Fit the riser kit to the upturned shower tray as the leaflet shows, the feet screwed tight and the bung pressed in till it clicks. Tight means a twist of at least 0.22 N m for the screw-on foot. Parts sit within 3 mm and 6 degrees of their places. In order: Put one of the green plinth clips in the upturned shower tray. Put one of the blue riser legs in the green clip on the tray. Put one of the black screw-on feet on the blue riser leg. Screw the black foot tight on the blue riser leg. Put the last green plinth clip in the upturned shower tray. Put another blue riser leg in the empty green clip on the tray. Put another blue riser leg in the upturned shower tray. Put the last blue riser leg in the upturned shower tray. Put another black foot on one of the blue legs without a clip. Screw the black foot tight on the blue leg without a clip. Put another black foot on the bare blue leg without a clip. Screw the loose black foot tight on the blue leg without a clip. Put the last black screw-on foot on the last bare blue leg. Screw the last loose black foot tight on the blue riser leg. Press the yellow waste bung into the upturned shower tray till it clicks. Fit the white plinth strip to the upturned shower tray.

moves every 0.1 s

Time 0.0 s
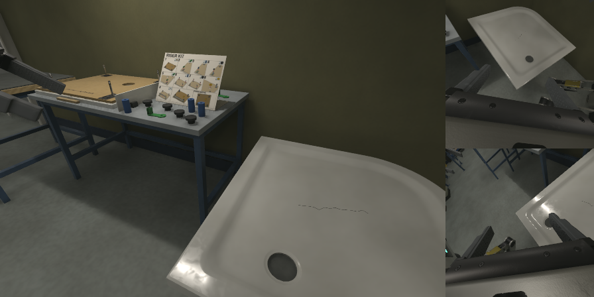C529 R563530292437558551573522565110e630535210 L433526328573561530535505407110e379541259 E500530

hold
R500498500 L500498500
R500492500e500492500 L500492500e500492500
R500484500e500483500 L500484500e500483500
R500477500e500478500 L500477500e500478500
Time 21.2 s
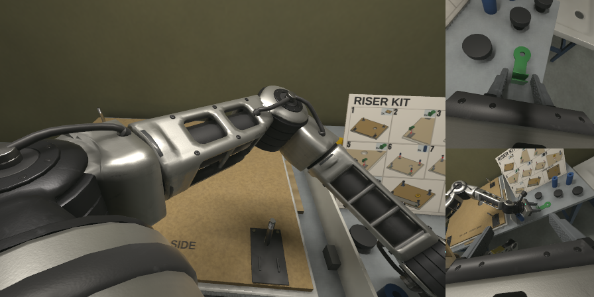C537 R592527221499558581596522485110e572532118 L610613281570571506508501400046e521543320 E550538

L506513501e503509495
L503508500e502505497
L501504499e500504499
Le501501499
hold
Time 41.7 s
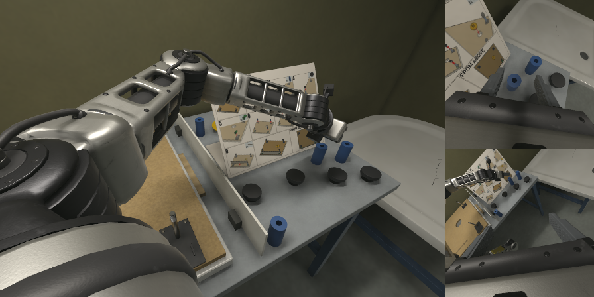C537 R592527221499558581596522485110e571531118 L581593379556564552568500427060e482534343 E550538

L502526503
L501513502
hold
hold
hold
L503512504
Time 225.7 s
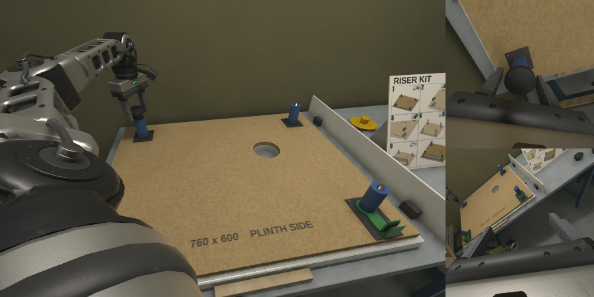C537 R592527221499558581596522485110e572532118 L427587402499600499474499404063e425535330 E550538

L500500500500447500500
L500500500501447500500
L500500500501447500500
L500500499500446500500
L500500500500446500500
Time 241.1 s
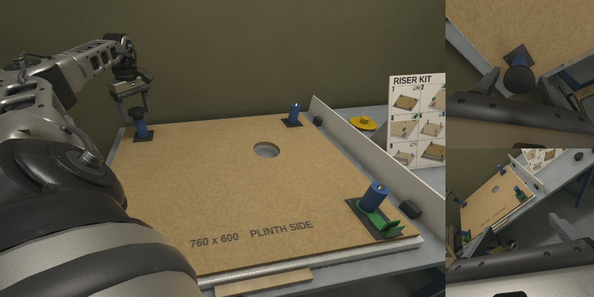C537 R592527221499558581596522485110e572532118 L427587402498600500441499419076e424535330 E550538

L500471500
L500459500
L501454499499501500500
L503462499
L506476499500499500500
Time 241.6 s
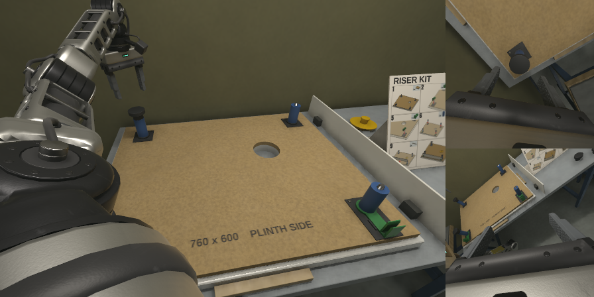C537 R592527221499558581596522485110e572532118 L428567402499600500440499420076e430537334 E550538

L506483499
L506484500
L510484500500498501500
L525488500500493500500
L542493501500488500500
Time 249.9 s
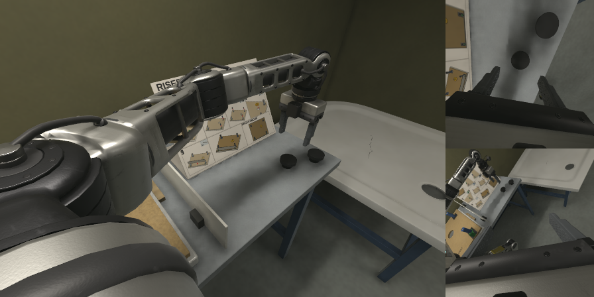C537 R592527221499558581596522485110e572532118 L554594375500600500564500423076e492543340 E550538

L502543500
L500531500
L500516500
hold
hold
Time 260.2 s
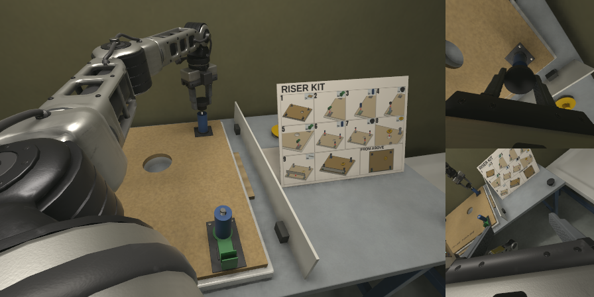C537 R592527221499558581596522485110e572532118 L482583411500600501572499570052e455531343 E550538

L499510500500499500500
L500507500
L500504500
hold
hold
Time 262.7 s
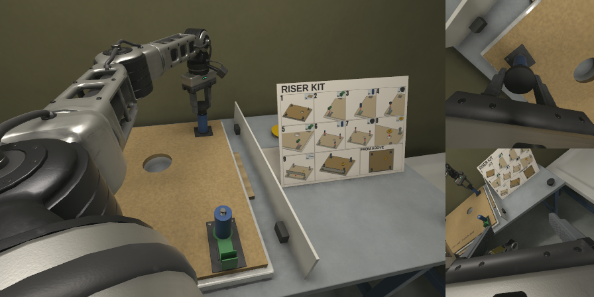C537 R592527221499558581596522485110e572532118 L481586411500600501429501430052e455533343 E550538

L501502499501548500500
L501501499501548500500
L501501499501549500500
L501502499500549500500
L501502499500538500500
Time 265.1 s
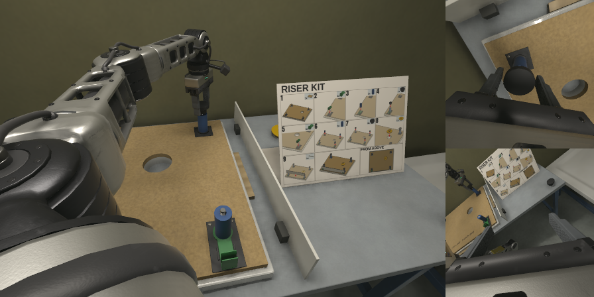C537 R592527221499558581596522485110e572532118 L482586411501600501474502403063e455534343 E550538

L500500500500446500500
L500500500499446499500
L500500500499446499500
L500500500500447499500
L500500500500447499500
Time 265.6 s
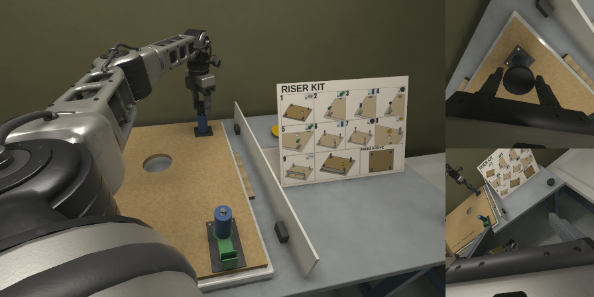C537 R592527221499558581596522485110e572532118 L482586411501600502568501427063e454534343 E550538

L499500500499446499500
L499500500499446499500
L500500500499447500500e501497501
L500500500499447500500
L501500500500446499500
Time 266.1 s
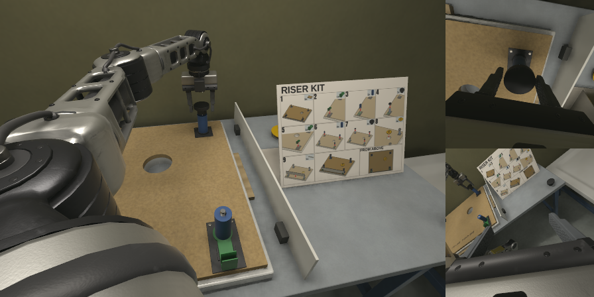C537 R592528221499558581596522485110e571532118 L482587411500600501598499519063e455534343 E550538

L501501500500446499500
L500500500499446499500
L500500500499446499500
L500500500499447499500
L500500500499447500500
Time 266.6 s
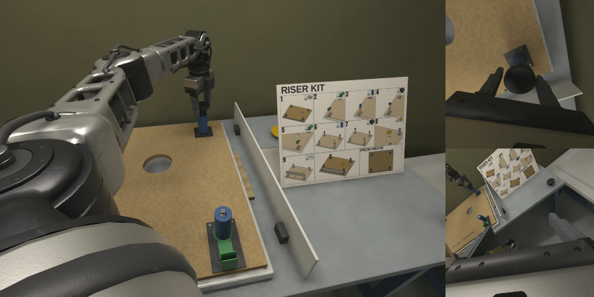C537 R592528221499558581596522485110e571532118 L482587411501600501536499593063e455535343 E550538

L500500500499446500500
L500500500500446499500
L499500500500447499500
L500500500499448499500
L501500500499464499500
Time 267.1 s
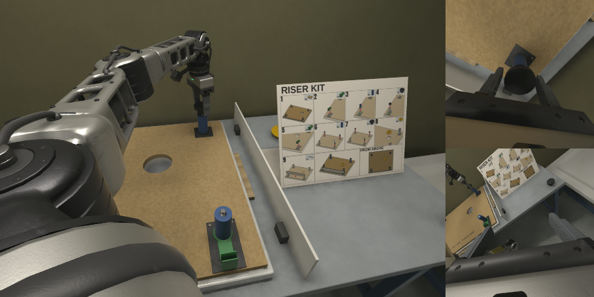C537 R592528221499558581596522485110e571532118 L482587411501600501440500580063e455535343 E550538

L500500500500486500500
hold
hold
L500500500500500500484
hold
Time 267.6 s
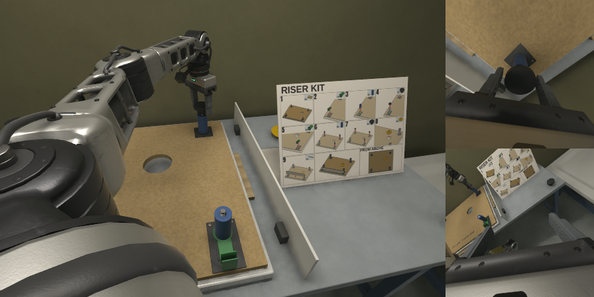C537 R592528221499558581596522485110e571532118 L482587411501600501431500572062e455535343 E550538

hold
hold
L501500499500502500500
L501500499500519500500
L501500499500540500500
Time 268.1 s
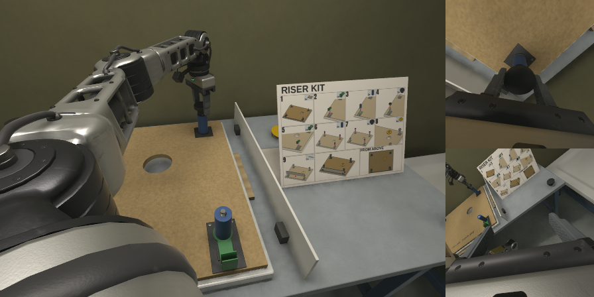C537 R592528221499558581596522485110e571532117 L482587411501600501446499584052e455535343 E550538

L501500499500551500500
L501500499500554501500
L501500499501554501500
L501500499501554501500
L501500500501554500500
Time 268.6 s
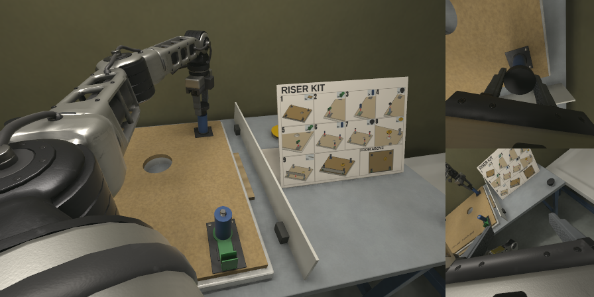C537 R592528221499558581596522485110e571532117 L482587411500600500541500591052e456535343 E550538

L501500500501555500500e497497500
L501500500501555500500
L501500500501554500500
L501500500501554500500
L501500500501554500500
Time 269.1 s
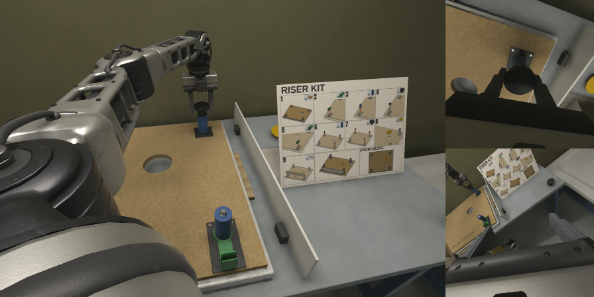C537 R592528221499558581596522485110e571532117 L482587411500600501599500513052e456535343 E550538

L501500500501554500500
L501500500501554500500
L501500500500554500500
L501500499500554500500
L501500500501554501500
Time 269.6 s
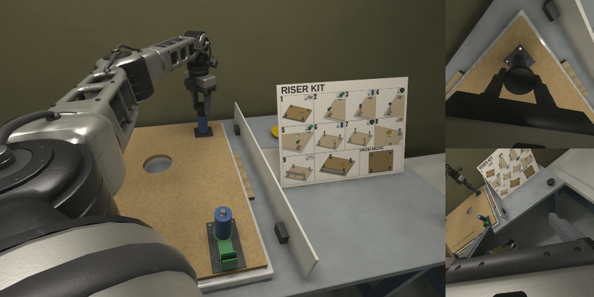C537 R592528221499558581596522485110e571532117 L481587411501600501564500423052e455535343 E550538

L501500500501553501500
L501500500501553501500
L501500500501554501500
L501500500502554501500
L501500500502554500500
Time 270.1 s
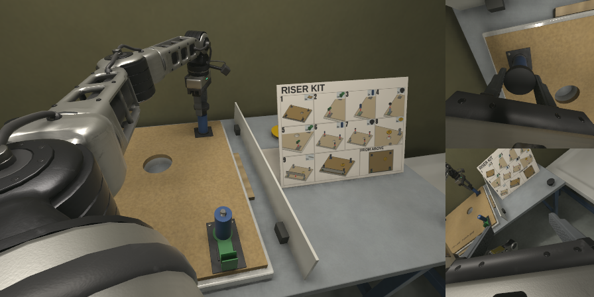C537 R592528221499558581596522485110e571532117 L481587411500600500469500405053e456535343 E550538

L501500500501554500500
L501500499501553500500
L501500499501553500500
L501500499501554500500
L501500499501554500500
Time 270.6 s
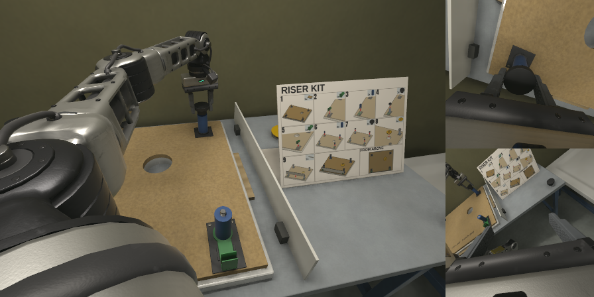C537 R592528221499558581596522485110e571532117 L481587411500600501403500476052e456535343 E550538

L501500499501552500500
L501500499500536500500
hold
hold
hold
L501500499500500500515
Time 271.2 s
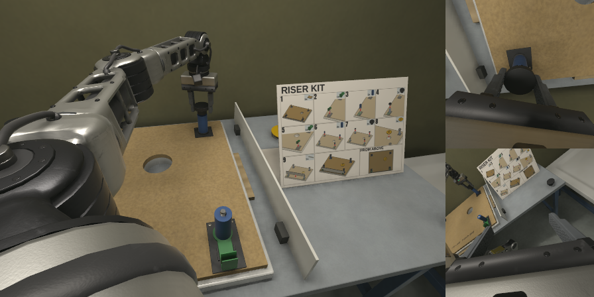C537 R592528221499558581596522485110e571532117 L482588411500600501402500517052e455535343 E550538

L501500499500500500511
hold
hold
L499500500499491500500
L500499500499471499500
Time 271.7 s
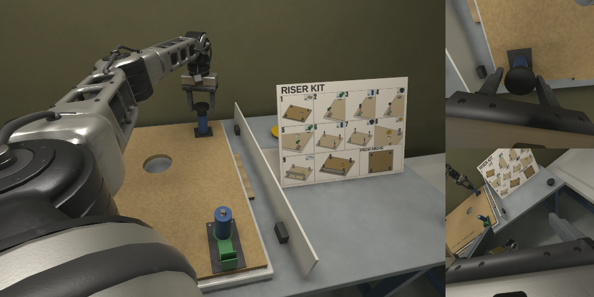C537 R592528221499558581596522485110e571532118 L482588411500600501401500516063e455535343 E550538

L501499500500454499500
L500500500500447499500
Re499500500 L500500500500446499500e498497500
Re502503501 L500500500500446499500
L500500500500447499500
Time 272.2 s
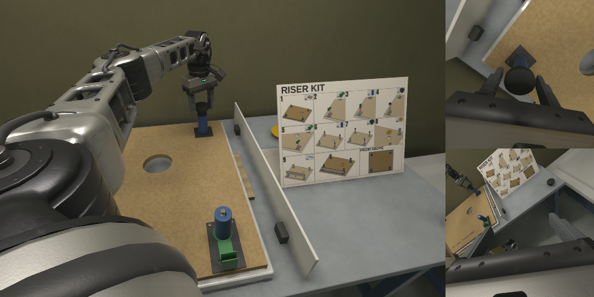C537 R592528221499558581596522485110e571532118 L482587411501600502432502427063e454534343 E550538

L500500500499447499500
L500500500499446499500
L500500500500446499500
L500500500500446500500
L499500500499446500500
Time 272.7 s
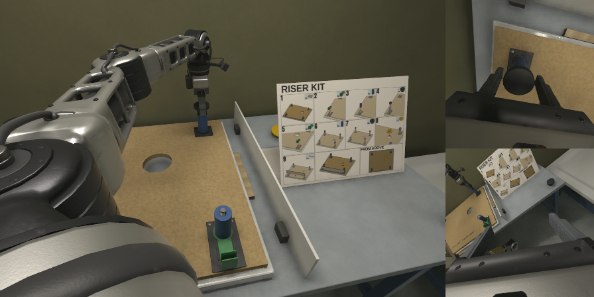C537 R592527221499558581596522485110e572532118 L482587411500600502526502404063e454535343 E550538

Re500500501 L500501500500447499500e500497500
L500500500500447499500
L500499500500446499500
L500500500500446499500
L500501500500447499500
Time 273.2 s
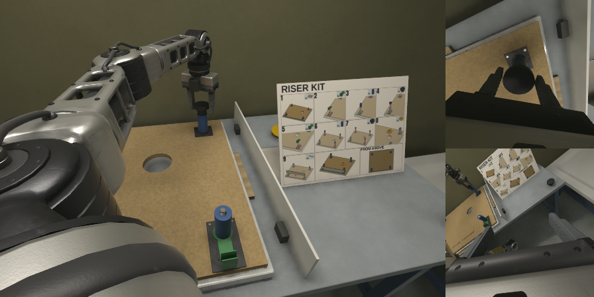C537 R592527221499558581596522485110e572532118 L482587411500600502596500471063e454534343 E550538

L499500500499446499500
L500500500499446499500
L501500500500446500500
L500500500500447500500
L500500500500447499500
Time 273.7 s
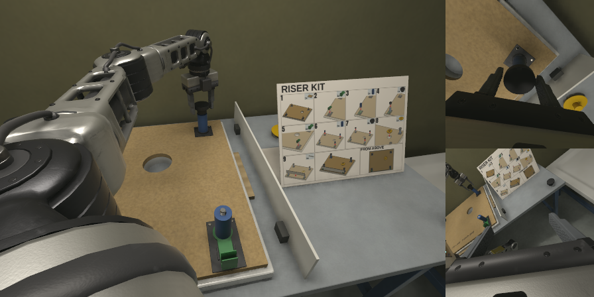C537 R592527221499558581596522485110e572532118 L482587411500600502575499566063e455534343 E550538

L500500500500446499500
L500500500499446499500
L500500500499446499500
L500500500500446499500
L500500500500447499500
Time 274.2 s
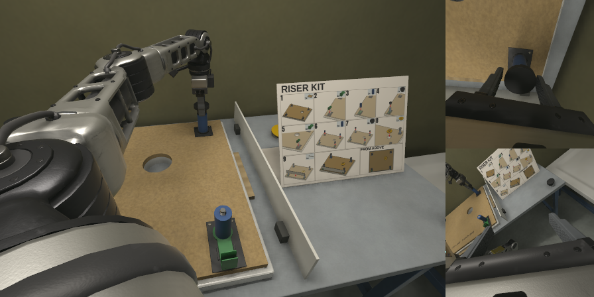C537 R592527221499558581596522485110e572532118 L482587411500600501484499599063e455535343 E550538

L500500500499447499500
L500500500499455499500
L500500500500475500500
hold
hold
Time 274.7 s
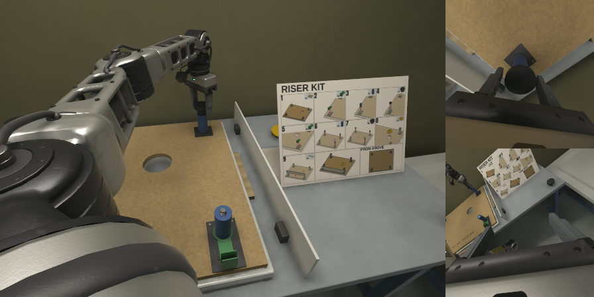C537 R592527221499558581596522485110e572532118 L482587411500600501429500571063e455535343 E550538

L500500500500500500484
hold
hold
hold
L501500499500502500500
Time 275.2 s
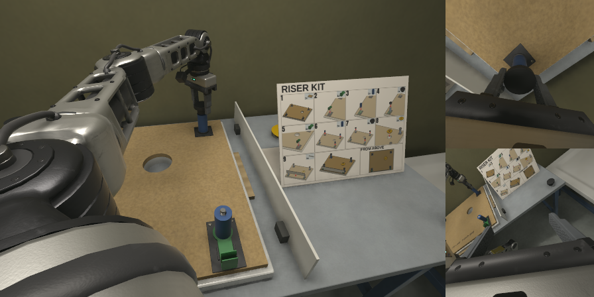C537 R592527221499558581596522485110e572532118 L482587411500600501429499571053e455535343 E550538

Re499500500 L501500499500519500494e500496500
L501500499500540500500
L501500499500552500500
L501500499500555501500
L501500499500555501500
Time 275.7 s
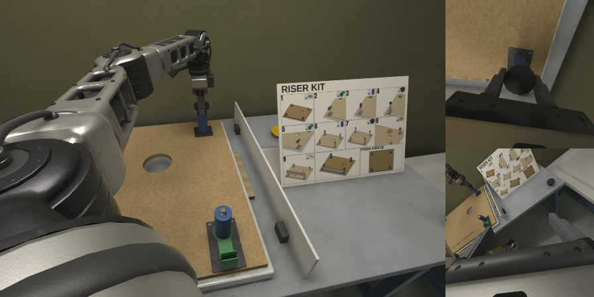C537 R592527221499558581596522485110e572532118 L482587411501600501491499600052e455534343 E550538

L501500499500555501500
L501500499501555501500
L501500500501555501500
L501500500500555500500
L501500500500555500500
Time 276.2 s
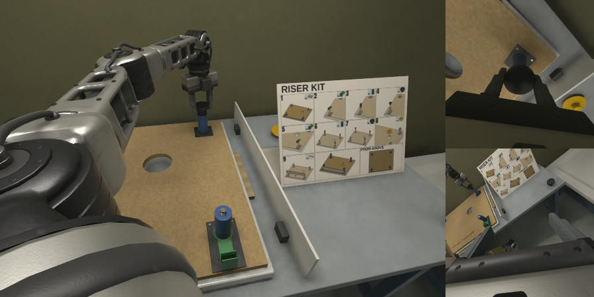C537 R592527221499558581596522485110e572532118 L482587411500600501586500551052e456534343 E550538

L501500500500555500500
L501500500501555501500
L501500500501554501500
L501500500500554501500
L501500500500554501500
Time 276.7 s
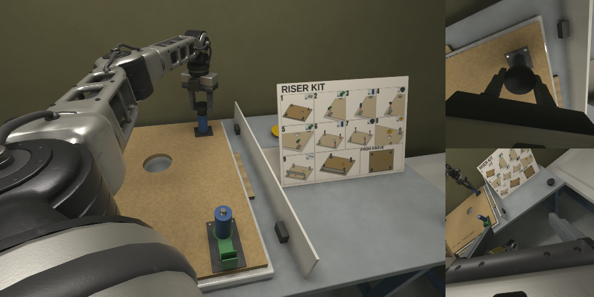C537 R592527221499558581596522485110e572532118 L482587411501600501588500453052e455534343 E550538

L501500500501555501500
L501500500501555501500
L501500500501554502500
L501500500501554502500
L501500500501555501500
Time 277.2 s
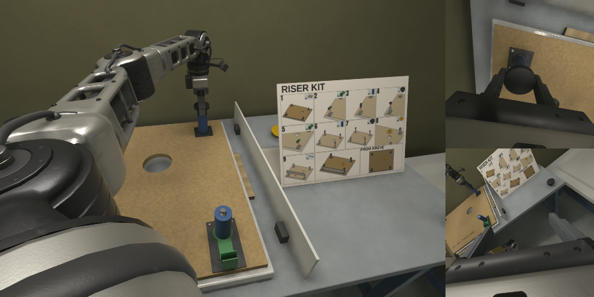C537 R592527221499558581596522485110e572532118 L481587411500600500506500400052e456535343 E550538

L502500500502555501500
L502500500502554500500
L502500500501554500500
L502500499501555500500
L501500499501555500500
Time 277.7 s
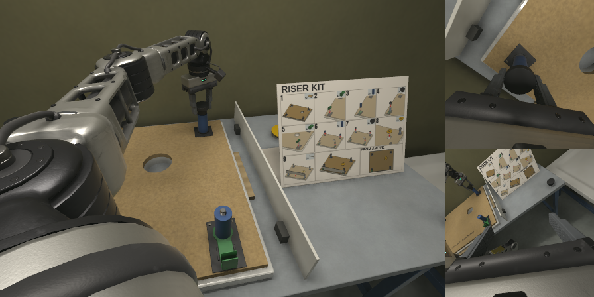C537 R592527221499558581596522485110e572532118 L481587411500600501418500443052e456535343 E550538

L501500499500554500500e497497500
L501500499500554500500
L501500499500553500500
L501500499500536500500
L501500499500515500500
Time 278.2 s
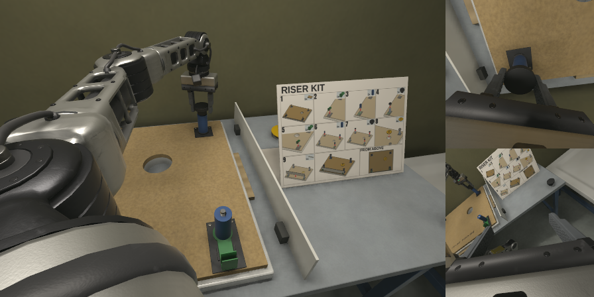C537 R592528221499558581596522485110e571532117 L481588411501600501402500520052e455535343 E550538

hold
hold
L500500500500500500500
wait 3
L500500500500500500514
L500500500500500500511
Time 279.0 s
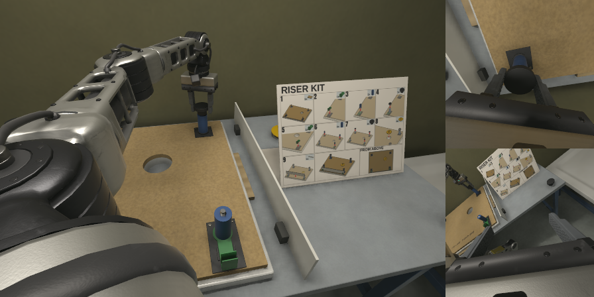C537 R592528221499558581596522485110e571532118 L482588411501600501403500523064e455535343 E550538

hold
L500500500500485500500
L501500499500463500500
L501500499499450499500
L500500500499447499500
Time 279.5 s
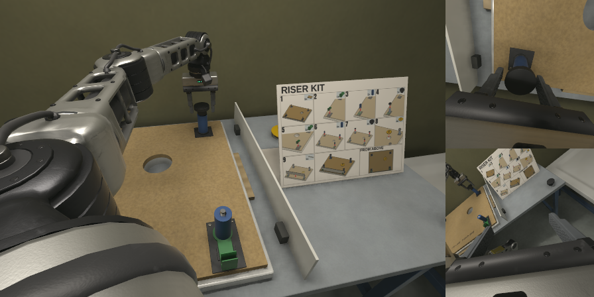C537 R592528221499558581596522485110e571532118 L482588411500600501401500488063e455535343 E550538

L500500500500447499500
L500500500500447500500
L499500500499446499500
L500500500499446499500
L500500500500447500500
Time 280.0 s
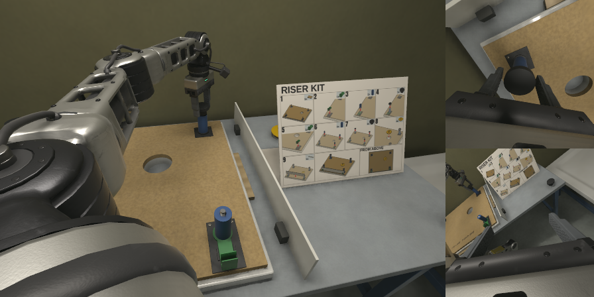C537 R592528221499558581596522485110e571532118 L482588411501600501467501406063e455535343 E550538

L500500500500447500500
L500500500500447499500
L499500500500446499500
L500500500500446499500
L500500500500447499500
